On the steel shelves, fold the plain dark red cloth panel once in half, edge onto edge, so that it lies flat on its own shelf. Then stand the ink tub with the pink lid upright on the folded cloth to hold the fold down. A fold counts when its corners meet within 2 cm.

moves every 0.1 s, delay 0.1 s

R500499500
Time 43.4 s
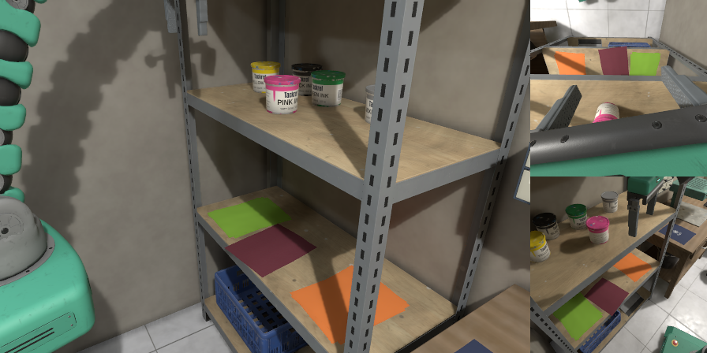C524 R456516495501600500428501569110e421458446

R499501499
R499505499e500506500
R499510499e500512500
R500515500e500517501
R500519500e500519501
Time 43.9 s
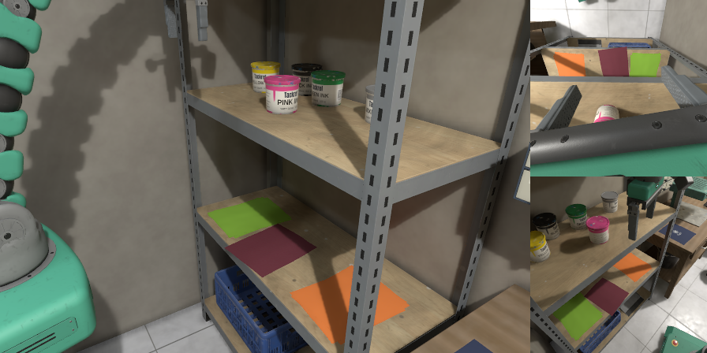C524 R456520494501600500428501570110e421460446

R500523500e499520500
R500522499e498520500
R500519500e499520500
R500518500e500520500
R500518500e500520499
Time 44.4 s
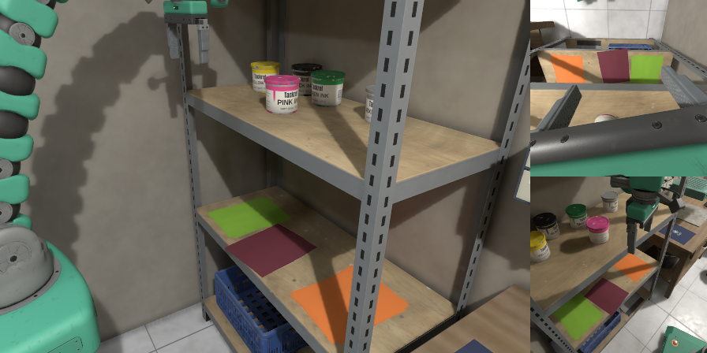C524 R456533495501600500428501569110e421471446

R500517500e500520500
R500518500e500520500
R500519499e500520499
R499518500e500520499
R500518500e500520500
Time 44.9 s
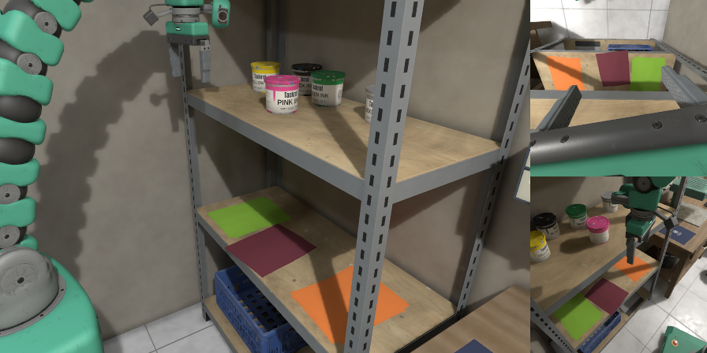C524 R456544494501600500428501570110e421482446

R500519500e500520500
R499518499e500520500
R499518499e500520499
R500519500e500520500
R500519500e500520501
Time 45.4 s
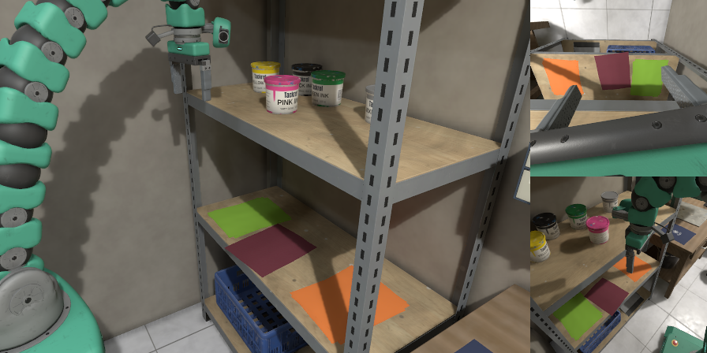C524 R456556494501600500428501570110e421496446

R499518500e500520500
R500517499e500520500
R500515500e500520501
R500510500e500517501
R499505499e500509500
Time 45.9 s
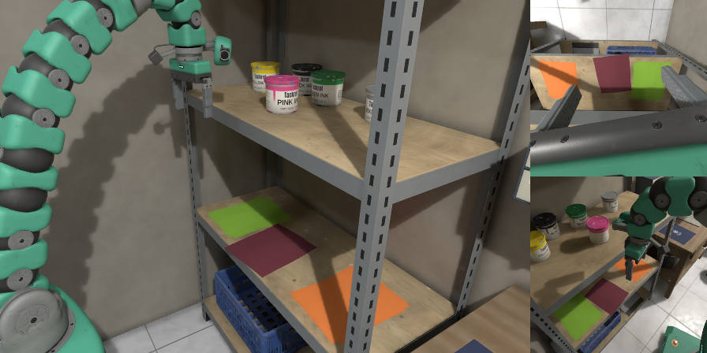C524 R456565495501600500428501569110e421506446

hold
hold
hold
hold
hold
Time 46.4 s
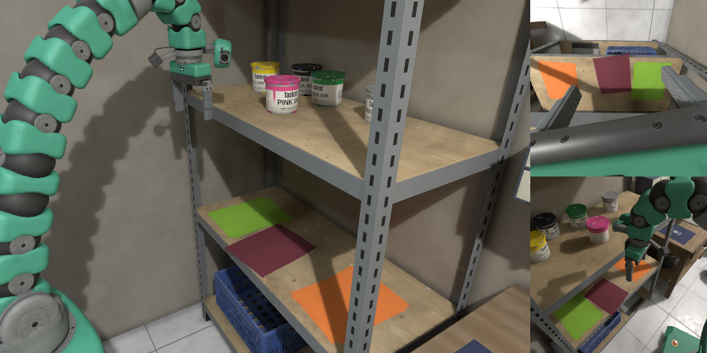C524 R456566494501600500428501570110e421507446

R500513505502505498500
R500527510503510495500
R499536514504513493500
R499542516506515492500
R498546516506516491500
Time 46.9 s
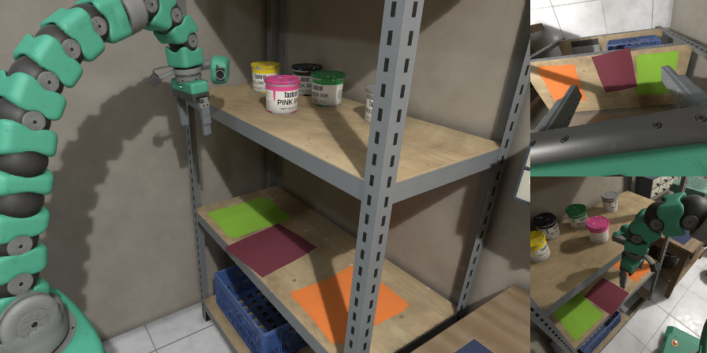C524 R456582500510599505442502582110e415510447

R498547515505515490500
R497548516505515490500
R497548515505515489500
R497548514505515488500
R496550512504515488500
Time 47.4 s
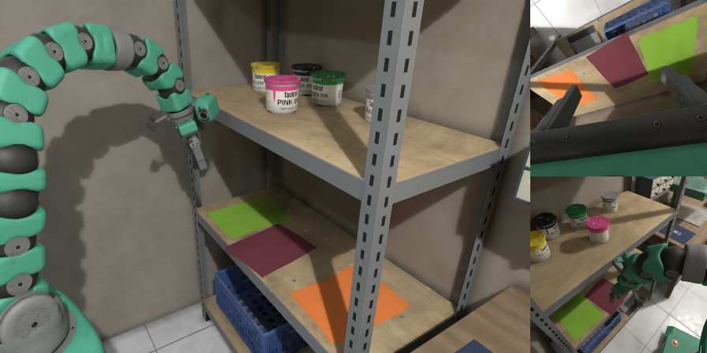C524 R455606508528596506466504594110e405518456

R495549512503514487500
R495549512503514487500
R496548513503514487500
R499547511502514488500
R505545510502515490500
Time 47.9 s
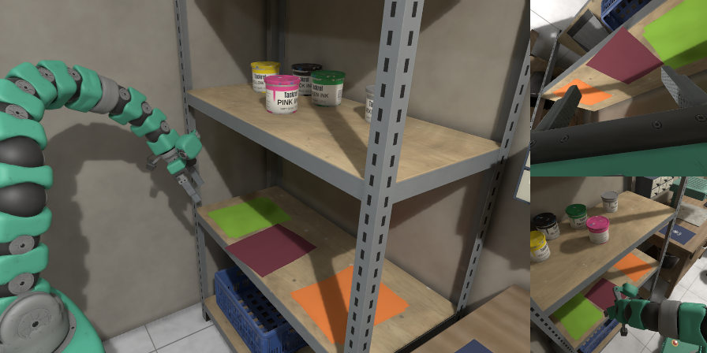C524 R452634515551586500493504600110e386541474

R512545509502516492500
R519540507502516494500e521539524
R526537504502517496500e538530523
R536531502503518498500e552523521
R542525502503518501500e563521514
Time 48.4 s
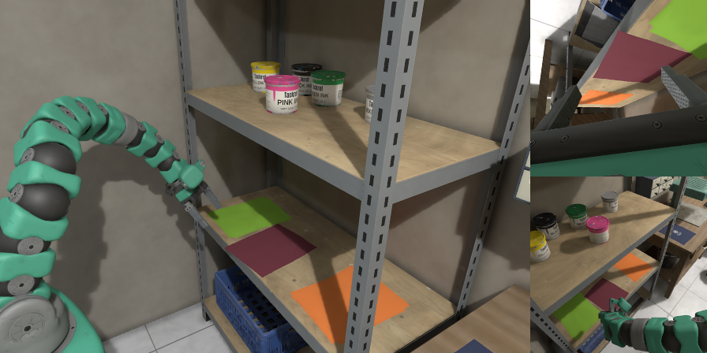C524 R462658518559579484526500597110e392567489

R546522498502518503500e569523507
R549517498503517504500
R548515498503516504500
R547514498503515504500
R544514499502514503500
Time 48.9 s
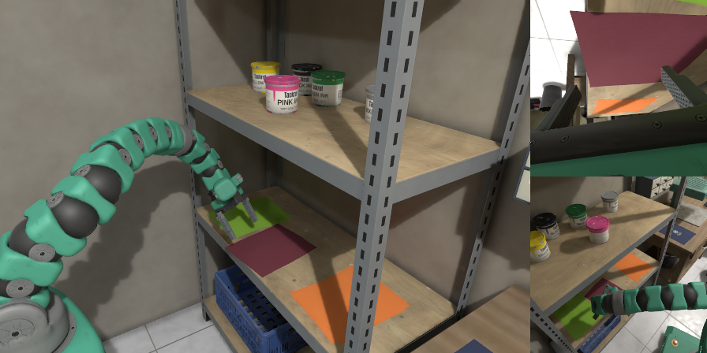C524 R490670518544584469559499581110e436582493

R542513499502514503500e550529502
R538512499503513503500e541526503
R532510499502511502500e532528504
R522507498501507501500e521523502
R510503500
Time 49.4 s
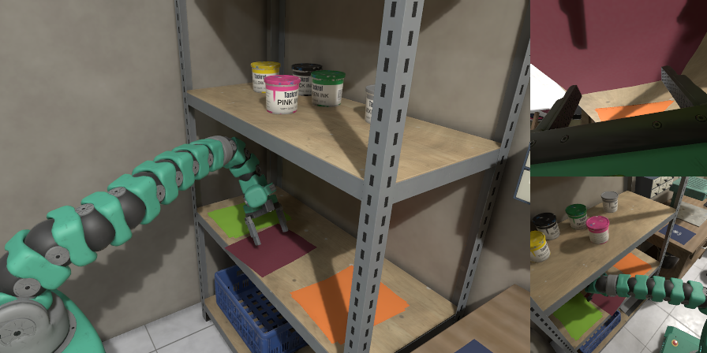C524 R510676517532587462576500565110e457598494

R501498500500500500500
R498498501
hold
R498503500501500500500
R495512501
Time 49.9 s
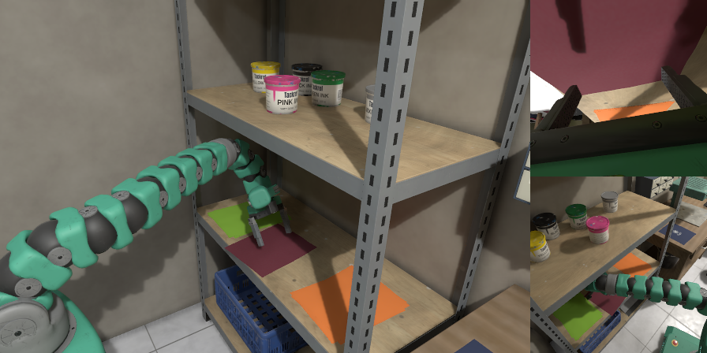C524 R510677517531587463576500565110e458599494

R493517501
R493518501501501501500
R495513500
R498508500
R498505500
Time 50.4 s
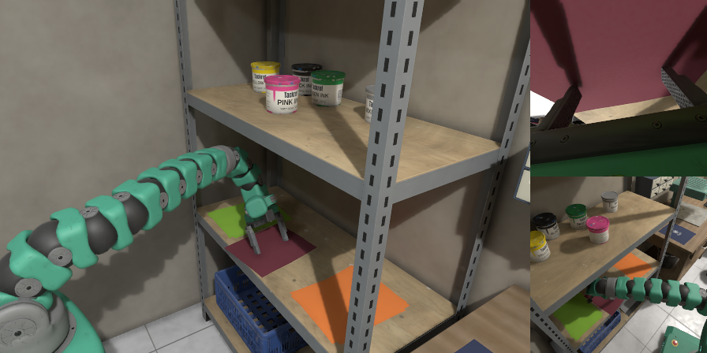C524 R508684518531588463577500564110e457602495

R499504500
R499503500
hold
hold
hold
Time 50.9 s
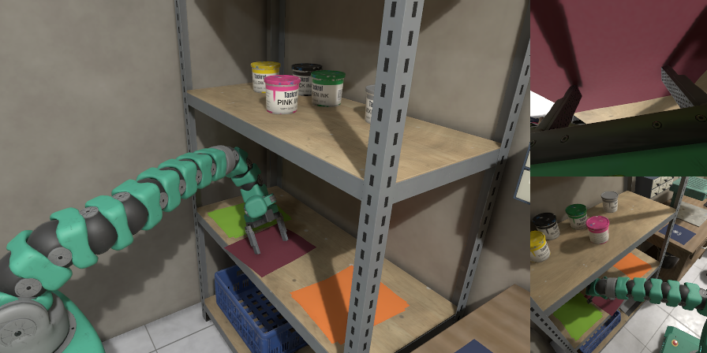C524 R507684518531588463577500564110e457602495

R499502500500500501490
R499503500500500501490
R499503499500499501490
hold
R500502499500500501490
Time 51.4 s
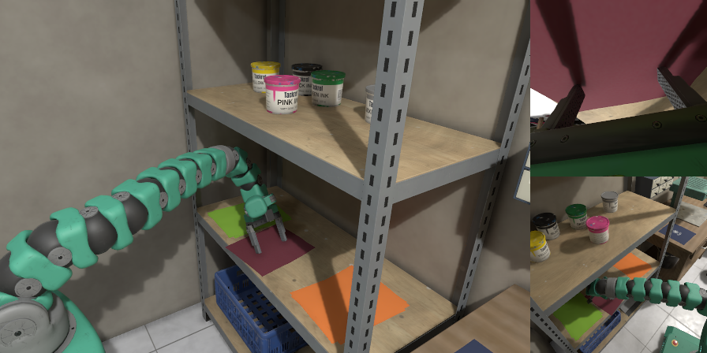C524 R507684518531588464577500564100e457602495

R500502499500500500490
R499503499500500500490
R500503499500500501490
R500503499500500501490
hold
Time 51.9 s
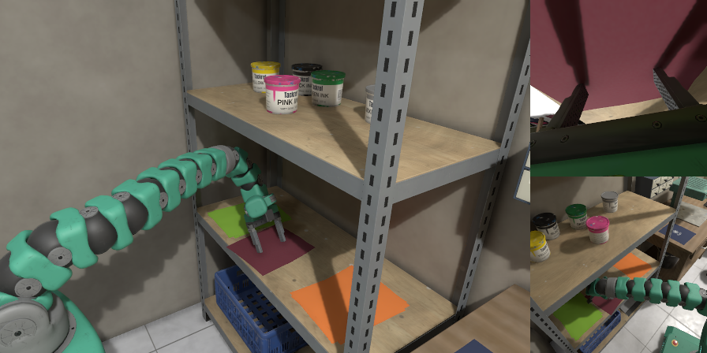C524 R507684518530588464577500564090e457602495

hold
hold
R499503499500500500490
R499503499500500500490
R500503499500500501490
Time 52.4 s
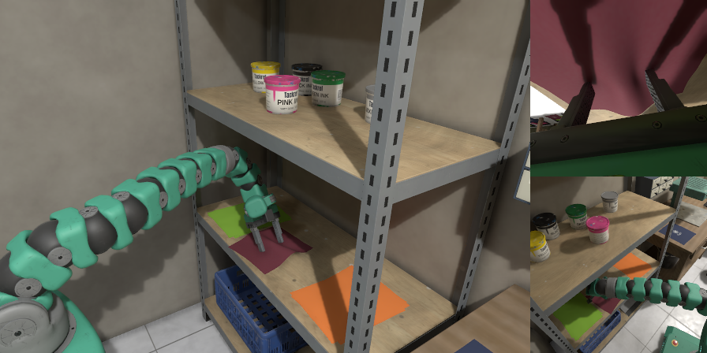C524 R507684518531588464577500564070e457602495

R500503499500500501490
R500502499500500500490
R500503499500500500490
R499503499500500500490
R499503499500500500490
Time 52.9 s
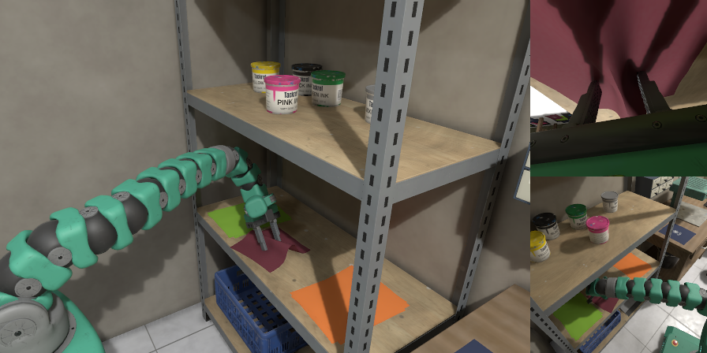C524 R507684518531588464577500564041e457602495

R500503499500500501490
R500503499500500501490
R500502499500500500490
R500503499500500500490
R500503499500500500490
